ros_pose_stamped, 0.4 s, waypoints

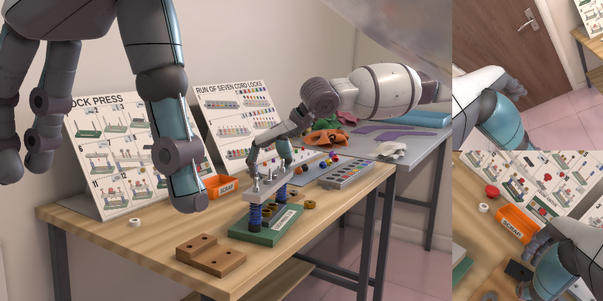R 791 -377 46, 0 0 -100, 100 6 0, 40, tips 21 28 154, 34 88 155, 9 89 155. L 598 428 306, 0 0 -100, -100 0 0, 119, tips 22 14 152, 30 -130 154, 6 -130 154. Base. Camera 396 625 387, 45 -86 -24, -88 -47 2
right_pose: {position: {x: 0.7909, y: -0.3769, z: 0.0455}, orientation: {x: 0.686, y: 0.728, z: -0.001, w: 0.001}}
right_gripper: {position: 0.0401}
right_thumb: {thumb_x: 0.0210, thumb_y: 0.0279, thumb_z: 0.1536}
right_index: {index_x: 0.0340, index_y: 0.0881, index_z: 0.1551}
right_middle: {middle_x: 0.0091, middle_y: 0.0886, middle_z: 0.1548}
left_pose: {position: {x: 0.5975, y: 0.4282, z: 0.3060}, orientation: {x: 0.707, y: -0.707, z: -0.001, w: 0.000}}
left_gripper: {position: 0.1190}
left_thumb: {thumb_x: 0.0215, thumb_y: 0.0136, thumb_z: 0.1519}
left_index: {index_x: 0.0299, index_y: -0.1296, index_z: 0.1536}
left_middle: {middle_x: 0.0058, middle_y: -0.1302, middle_z: 0.1545}
base: {forward: 0.0000, left: 0.0000, turn_left: 0.000}

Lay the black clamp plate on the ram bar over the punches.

right_pose: {position: {x: 0.7944, y: -0.3727, z: 0.0250}, orientation: {x: 0.686, y: 0.727, z: 0.000, w: 0.002}}
right_gripper: {position: 0.0248}
right_thumb: {thumb_x: 0.0210, thumb_y: 0.0349, thumb_z: 0.1536}
right_index: {index_x: 0.0340, index_y: 0.0811, index_z: 0.1551}
right_middle: {middle_x: 0.0091, middle_y: 0.0792, middle_z: 0.1548}
left_pose: {position: {x: 0.5981, y: 0.4283, z: 0.3063}, orientation: {x: 0.707, y: -0.707, z: 0.000, w: 0.000}}
base: {forward: 0.0001, left: 0.0000, turn_left: 0.000}
